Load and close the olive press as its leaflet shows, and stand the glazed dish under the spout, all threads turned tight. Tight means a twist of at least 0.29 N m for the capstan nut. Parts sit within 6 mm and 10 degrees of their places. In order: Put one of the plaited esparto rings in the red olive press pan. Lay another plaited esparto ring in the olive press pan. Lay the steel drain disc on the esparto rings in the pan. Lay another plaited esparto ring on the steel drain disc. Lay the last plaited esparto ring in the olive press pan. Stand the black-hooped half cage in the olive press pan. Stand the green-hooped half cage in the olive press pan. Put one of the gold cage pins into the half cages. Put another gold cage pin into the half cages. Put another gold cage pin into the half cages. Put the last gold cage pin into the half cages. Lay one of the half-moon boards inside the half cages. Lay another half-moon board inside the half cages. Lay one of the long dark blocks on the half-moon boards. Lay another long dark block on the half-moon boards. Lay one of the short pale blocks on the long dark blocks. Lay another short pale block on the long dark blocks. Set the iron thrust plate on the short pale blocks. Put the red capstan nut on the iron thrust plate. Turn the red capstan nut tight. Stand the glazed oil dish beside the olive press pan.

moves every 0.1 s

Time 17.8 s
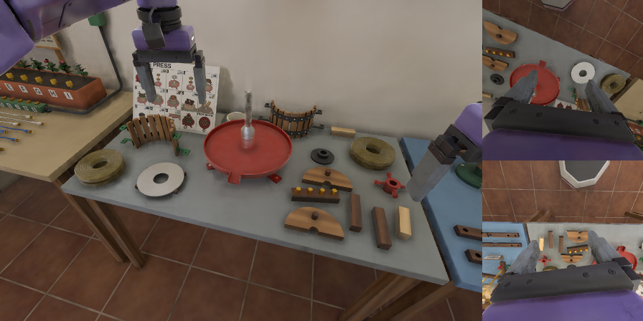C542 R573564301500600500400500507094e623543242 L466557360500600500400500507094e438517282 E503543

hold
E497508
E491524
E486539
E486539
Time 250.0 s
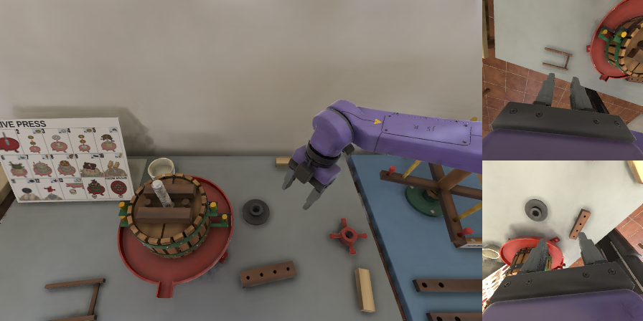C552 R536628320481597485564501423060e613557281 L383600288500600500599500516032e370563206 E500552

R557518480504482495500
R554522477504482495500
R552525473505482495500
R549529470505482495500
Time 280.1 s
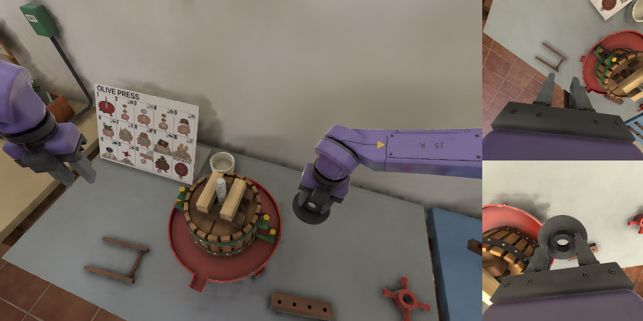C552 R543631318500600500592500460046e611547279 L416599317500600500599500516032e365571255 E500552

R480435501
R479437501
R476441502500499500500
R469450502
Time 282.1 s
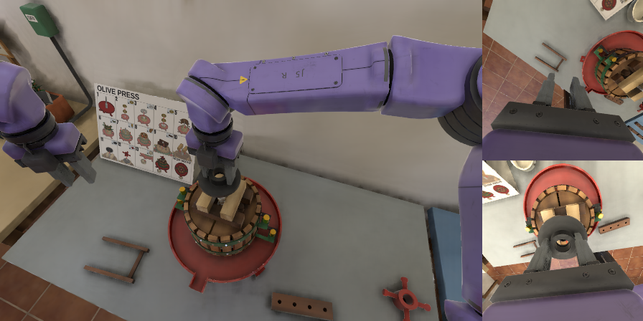C552 R486606323500600500593500465046e565534297 L416599317500600500599500516032e365571255 E500552

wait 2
R501502499
R500506498
R500510498
R500512499e497502501
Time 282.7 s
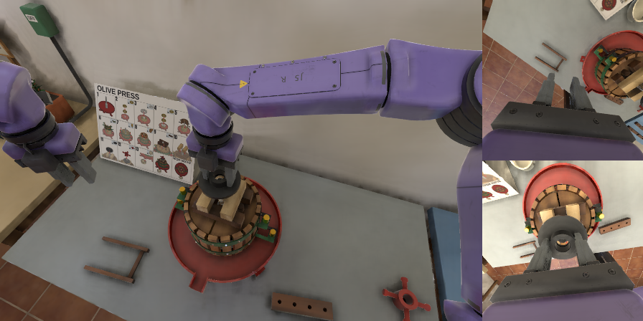C552 R486608322500600500594500465046e564535297 L416599317500600500599500516032e365571255 E500552

R501516500
R501520499
R500521499
R500519499
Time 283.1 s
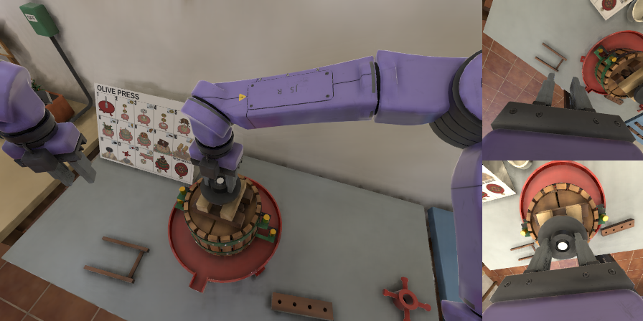C552 R486615322500600500594500465046e564537298 L416599317500600500599500516032e365571255 E500552

R500516500
R501512499
R500506499
hold
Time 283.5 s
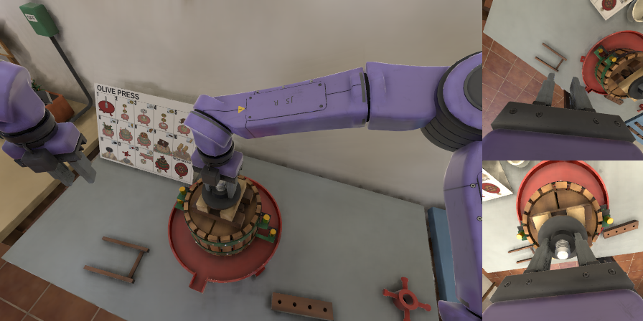C552 R486620322500600500594500465046e563539300 L416599317500600500599500516032e365571255 E500552

hold
R500495500500500500512
R501487500
R501474500
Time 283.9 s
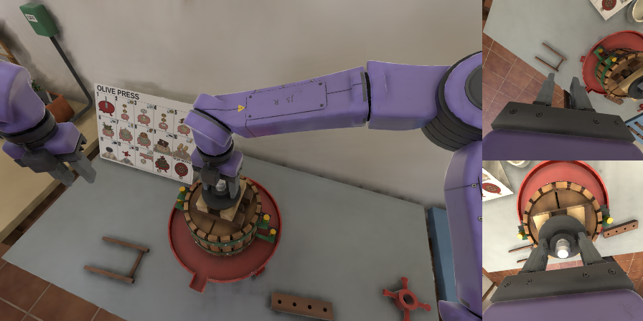C552 R486618322500600500594500465058e563538299 L416599317500600500599500516032e365571255 E500552

R503467500
R513469500500498499500
R526477501500496499500
R543485503500494500500
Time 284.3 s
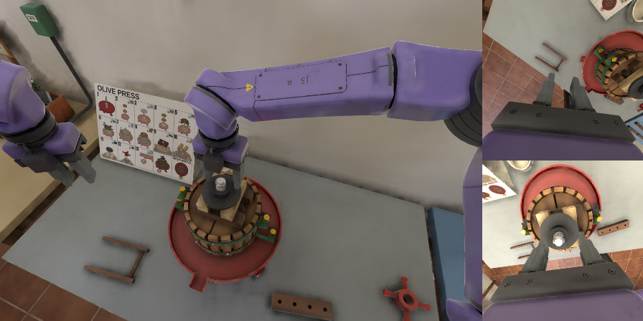C552 R490608322500600500594500466058e568534296 L416599317500600500599500516032e366571256 E500552

R556488504500493500516
R564490504500492500500
R567490504500491499500
R567491503500491499500
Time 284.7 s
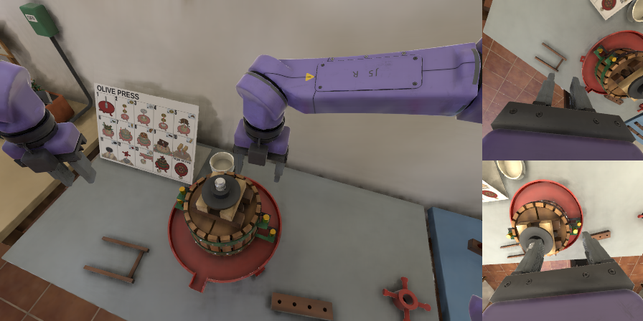C552 R511604324499600501597501476074e586532290 L416599317500600500599500516032e365571255 E500552

R567491502499491499500
R567492498499491499500
R567493495499491499500
R566495490500491499500
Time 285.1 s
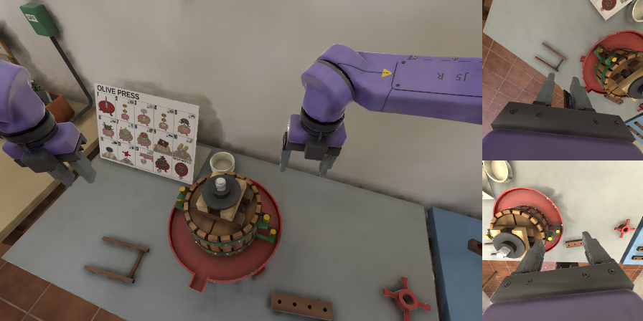C552 R534601323500600500599500486074e604534277 L416599317500600500599500516032e365571255 E500552

R565497486500491499500
R564499481500491499500
R563501478499491499500
R560506475499491499500
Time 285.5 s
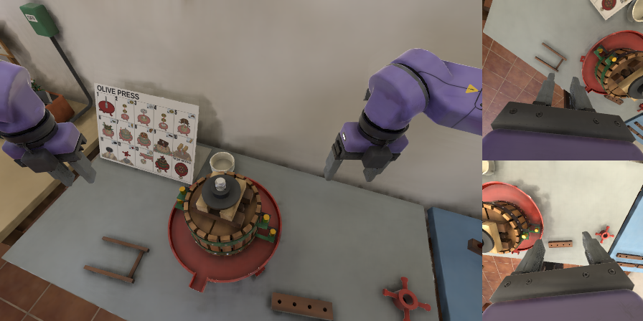C552 R557600317499600501600501497074e620542261 L416599317500600500599500516032e365571255 E500552

R556512473499491499500e533552455
R551520471499491499500e528566458
R546527471499491499500
R541535470499491498500
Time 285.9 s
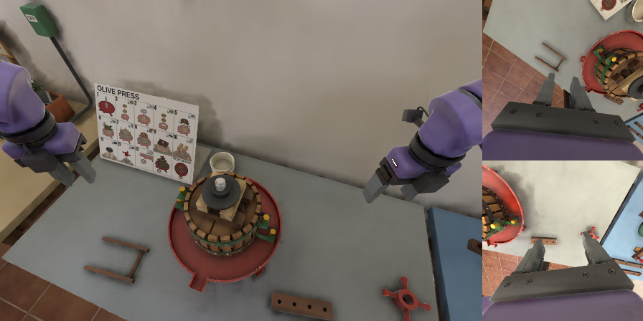C552 R576606307499600500600501509074e630564244 L416599317500600500599500516032e365571255 E500552

R536542469500491498500e501579453
R533548467500491499500
R532551466499491499500
R531551466499491498500
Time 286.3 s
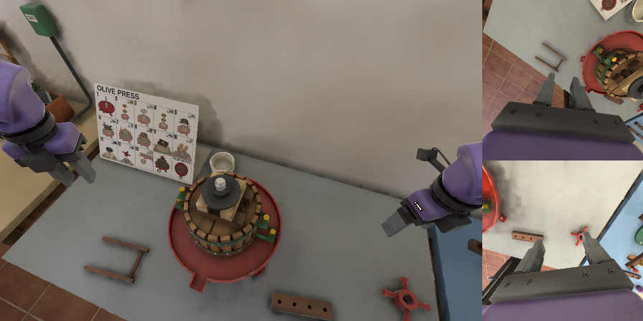C552 R587622296498600501598501520074e628590226 L416599317500600500599500516032e365571255 E500552

R531551466499491498500
R531552467499491498500
R531552466499491499500
R531552466500491499500
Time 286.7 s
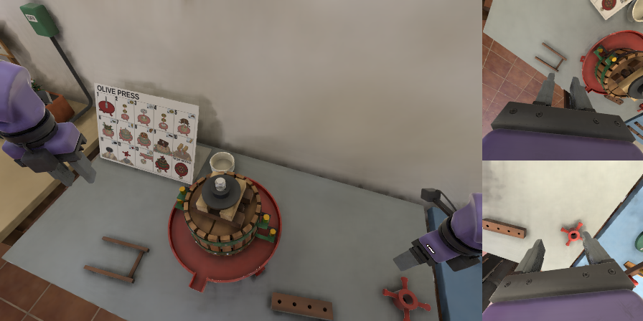C552 R598640284499600500595501531074e619599204 L416599317500600500599500516032e365571256 E500552

R530552467500491499500e469500452
R527551469500492499500e478488463
R524549474500493499500e490478475
R516542482e500477488
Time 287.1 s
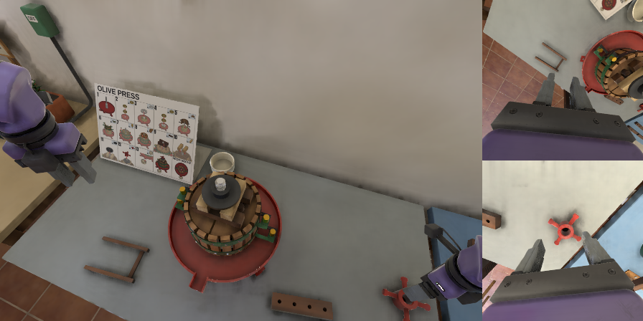C552 R608658274500600500591500540074e610596190 L416599317500600500599500516032e365571256 E500552

R509533491e505484498
R503519497500499500500
hold
hold
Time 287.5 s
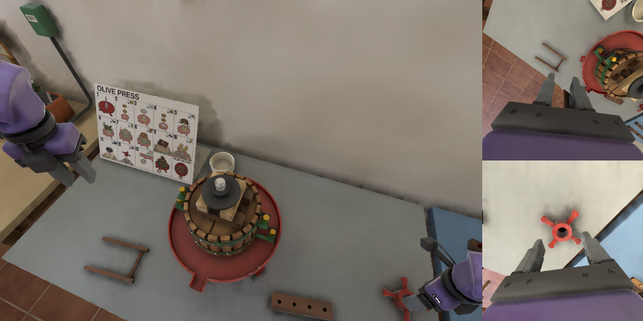C552 R610667271500600500591500542074e612592189 L416599317500600500599500516032e365571255 E500552

hold
hold
hold
hold
R500508500e504496503
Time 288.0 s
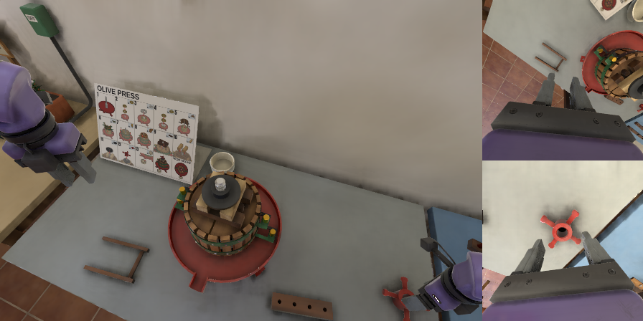C552 R610667271500600500591500542074e612592189 L416599317500600500599500516032e365571255 E500552

R500517499e507494506
R499527499500501500500
R499531499
R500531500
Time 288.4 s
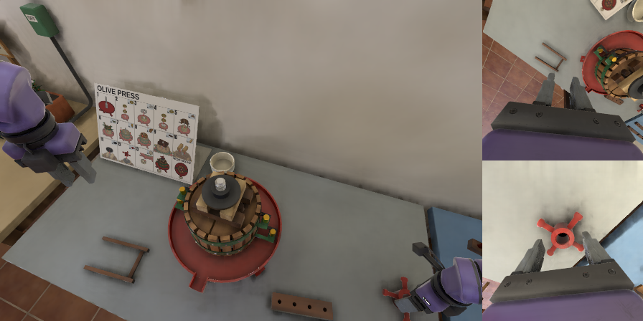C552 R610677271500600500591500542074e614592192 L416599317500600500599500516032e365571255 E500552

R500527499
R500521500
R500516500
R500509500
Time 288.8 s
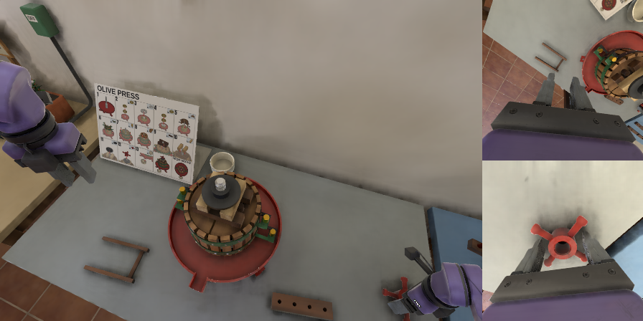C552 R610684271500600500591500542074e614595194 L416599317500600500599500516032e365571255 E500552

hold
hold
R500500500500500500460
R500500500500500500460
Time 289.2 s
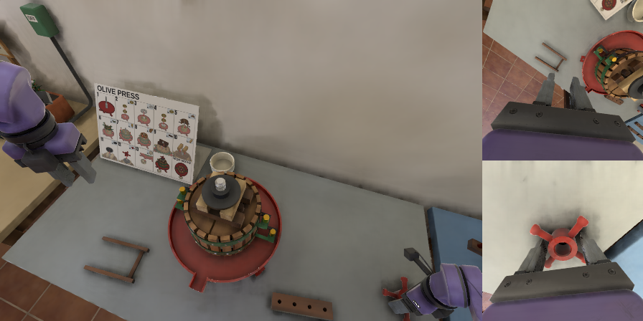C552 R610685271500600500591500542051e614595194 L416599317500600500599500516032e365571256 E500552

R500500500500500500460
R500500500500500500490
R500500500500500500490
R500500500500500500490
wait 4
R499491500
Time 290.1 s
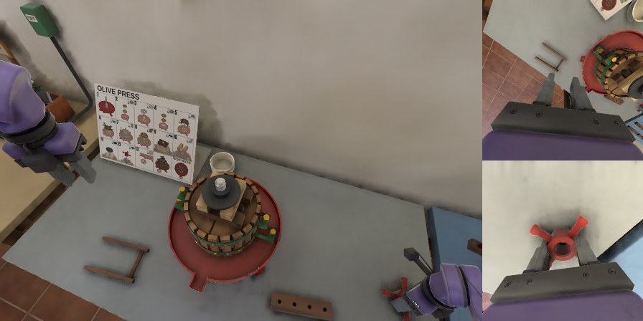C552 R610685271500600500591500542047e614595194 L416599317500600500599500516032e365571255 E500552

R498481501
R494471506
R489464512
R482457520500498500500e510494512
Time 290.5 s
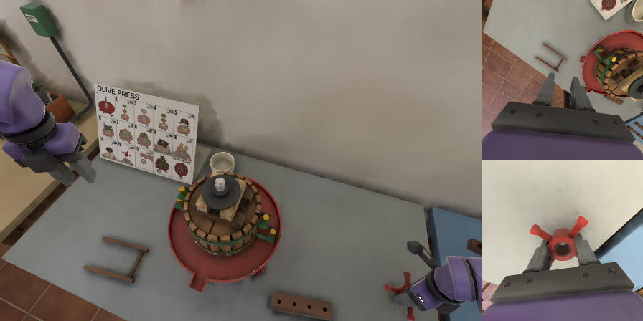C552 R607675273500600500591500542047e615592194 L416599317500600500599500516032e365571256 E500552

R477452526e514495521
R473450530500497500500e518495528
R472449531500497500500e520494536
R471448532500497500500e521493540
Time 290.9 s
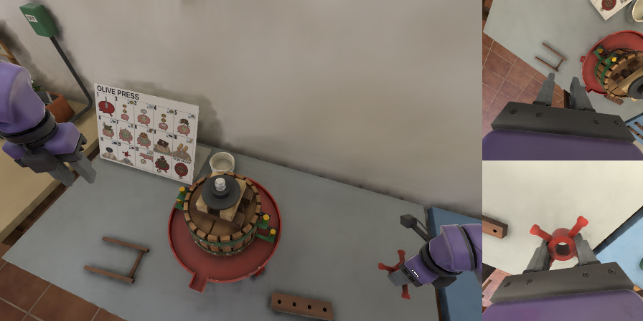C552 R598657283500600500589500545047e621590202 L416599317500600500599500516032e365571255 E500552

R472448532500497500500e520493545
R471448531500497500500e520487548
R472448531500497500500e518482552
R471448531500497500500
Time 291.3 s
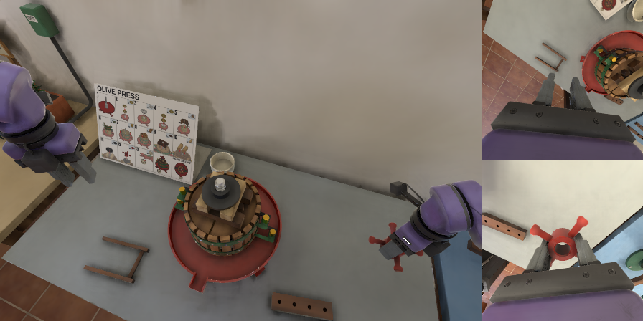C552 R588639295500600500588500548047e628586219 L416599317500600500599500516032e365571255 E500552

R471449531500497500500
R469452531500497500500
R467456531501497500500
R462463530
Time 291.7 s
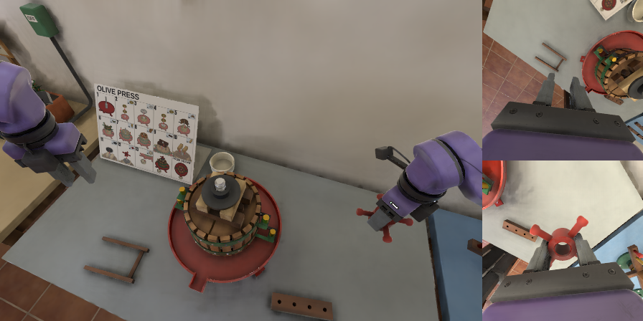C552 R577623305501600499586500551047e631573239 L416599317500600500599500516032e365571255 E500552

R458469529501498500500
R452477528501497501500
R448484527501497501500
R444490526501497501500
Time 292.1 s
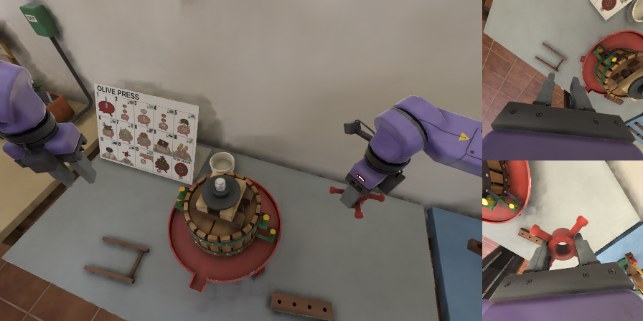C552 R561616315501600500584499554047e626557259 L416599317500600500599500516032e365571255 E500552

R441494524
R439494521501497501500
R437493516500497501500
R437490512500497501500
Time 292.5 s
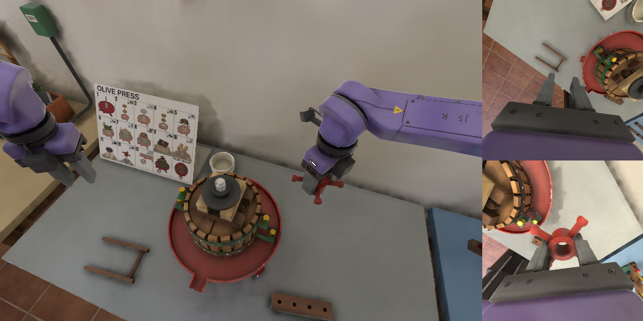C552 R539614322501600499582500557047e612547278 L416599317500600500599500516032e365571255 E500552

R437488508501497501500e455492539
R437485504e455492533
R437483501501497501500
R436481499
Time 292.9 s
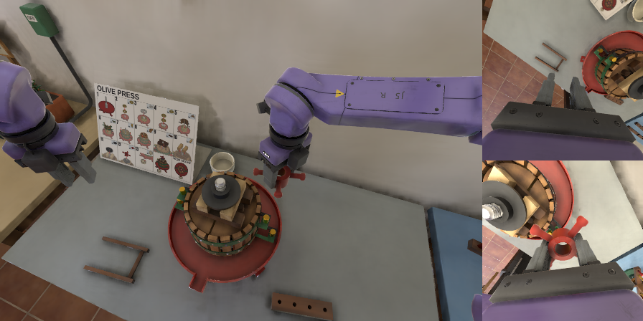C552 R517609324501600500580499559047e596543291 L416599317500600500599500516032e365571255 E500552

R436481497500497501500
R437481497
R440482497501497501500
R449487498
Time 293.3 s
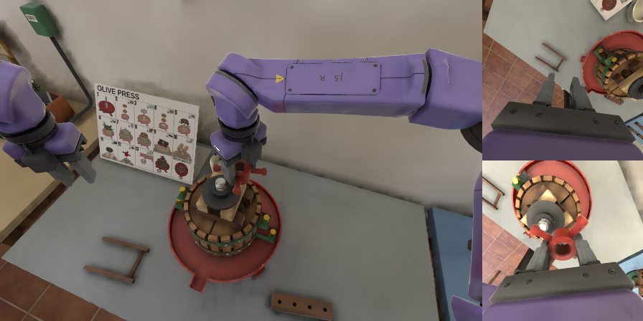C552 R495603323501600499578499562047e577540298 L416599317500600500599500516032e366571255 E500552

R460493499501498501500
R476503500
R488510501
R496510502
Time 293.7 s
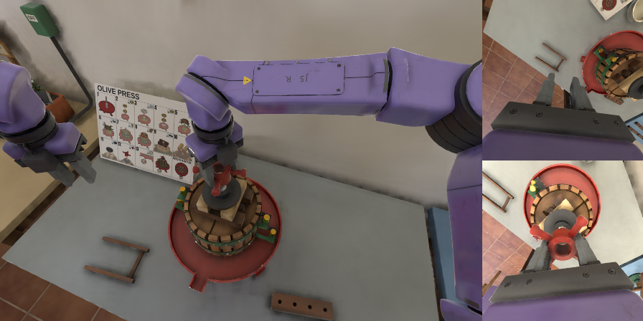C552 R487605322501600500578499563047e567540300 L416599317500600500599500516032e366571255 E500552

R499505501500500501500
R500499500
hold
hold
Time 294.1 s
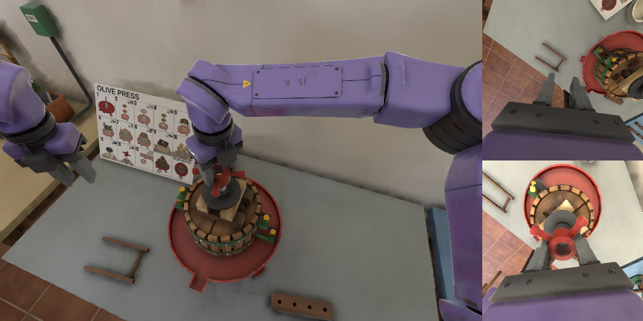C552 R486605322500600500578500563047e567541301 L416599317500600500599500516032e365571255 E500552

hold
hold
R501503500
R501506499
R500509498
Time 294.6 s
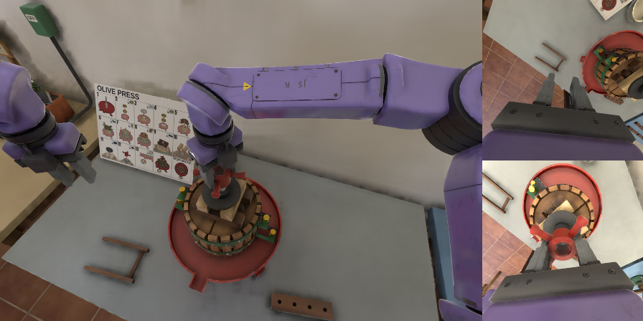C552 R487607322500600500578500563047e567542301 L416599317500600500599500516032e365571255 E500552

R500508499
hold
hold
hold
hold
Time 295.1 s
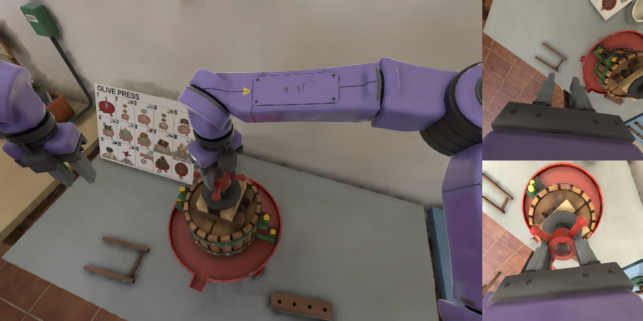C552 R486609322500600500578500563047e567543301 L416599317500600500599500516032e365571256 E500552

R500500500500508500500
R500500500500517500500
R500500500500530500500
R500501500500539500500
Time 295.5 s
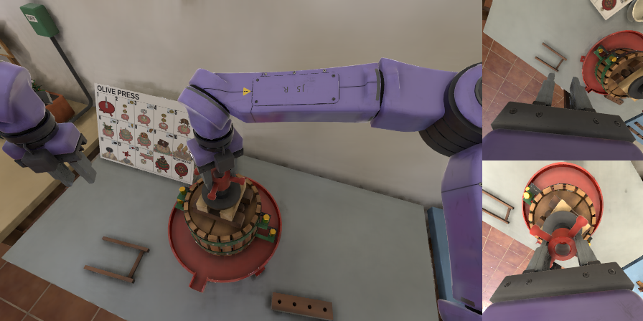C552 R486609322500600500590500543047e567543301 L416599317500600500599500516032e365571255 E500552

R500501500500546500500
R500500499500549500500
R500500499500550500500
R500500499500550500500
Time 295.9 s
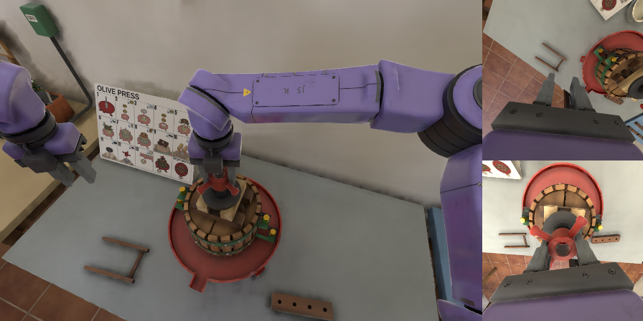C552 R486609322500600500599500484047e567544302 L416599317500600500599500516032e365571255 E500552

R500500499500550500500
R500500499500550500500
R500500499500550500500
R500500499500550500500
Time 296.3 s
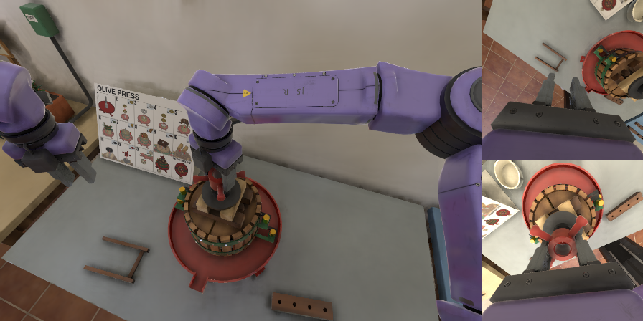C552 R486609322500600500571500430047e567545302 L416599317500600500599500516032e365571255 E500552

R499500499500549500500
R499500499500546500500
R499500499500538500500
R499500499500528500500
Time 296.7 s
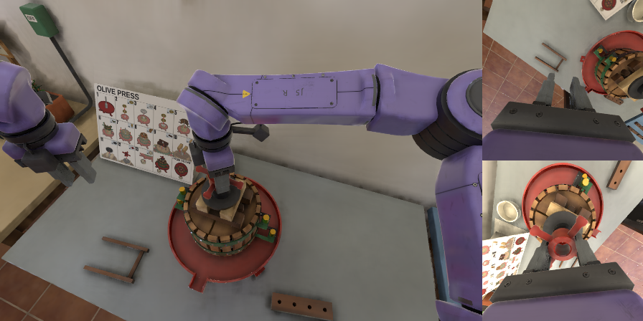C552 R486609322500600500526500403047e567546302 L416599317500600500599500516032e365571255 E500552

R499500499500516500500
hold
hold
hold
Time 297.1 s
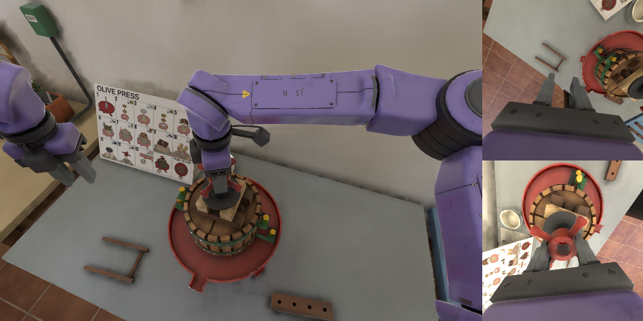C552 R486609322501600500516500401047e567547303 L416599317500600500599500516032e365571255 E500552

R499496499500500500511
R499489499
R499479500
R500475503
